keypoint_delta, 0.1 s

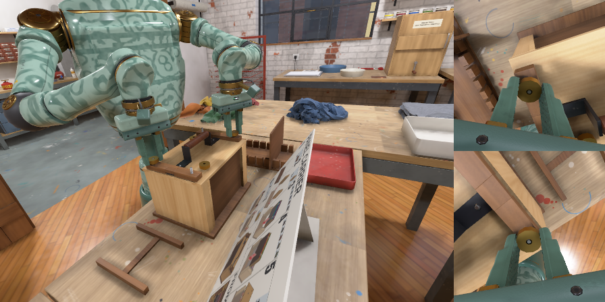R -208 254 481, -1 100 1, -78 0 -62, 25. L 4 254 624, 1 100 0, -86 0 -50, 25. Base. Camera 457, -3 46 89, 100 7 0

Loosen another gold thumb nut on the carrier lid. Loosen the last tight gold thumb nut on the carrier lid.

R501498498479501503523501492 L500498499521501493480501509 B500500500
